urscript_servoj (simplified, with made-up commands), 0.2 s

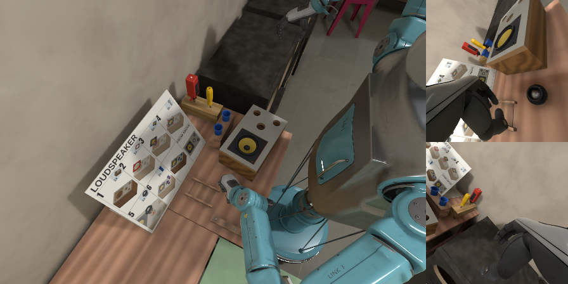R joints 13 142 -44 129 -38 6 162, 332 -460 1137, 0 0 -100, 100 0 0, 57, tips 15 11 124, 21 82 125, 4 83 125. L joints 73 54 -108 118 24 -39 36, 413 171 902, 20 14 -97, -58 81 0, 4, tips 18 -32 105, 18 -59 106, 7 -43 74. Torso joints 399. Base. Camera 378 436 1734, 15 -48 -87, -95 -30 0
right: servoj([0.2298, 2.4758, -0.7760, 2.2596, -0.6600, 0.1084, 2.8253])
right: rq_move(104)
right: set_thumb([0.015, 0.011, 0.124])
right: set_index([0.021, 0.082, 0.125])
right: set_middle([0.004, 0.083, 0.125])
left: servoj([1.2655, 0.9403, -1.8811, 2.0597, 0.4270, -0.6786, 0.6335])
left: rq_move(244)
left: set_thumb([0.018, -0.032, 0.105])
left: set_index([0.018, -0.059, 0.106])
left: set_middle([0.007, -0.043, 0.074])
set_torso([0.399])
set_base([0.000, 0.000, 0.0000])

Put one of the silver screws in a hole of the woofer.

right: servoj([0.2291, 2.4766, -0.7756, 2.2597, -0.6598, 0.1081, 2.8256])
right: set_index([0.021, 0.083, 0.125])
left: servoj([1.2764, 1.0060, -1.9766, 1.9425, 0.4053, -0.4368, 0.4637])
left: rq_move(246)
left: set_thumb([0.018, -0.032, 0.107])
left: set_index([0.018, -0.060, 0.108])
left: set_middle([0.007, -0.043, 0.075])
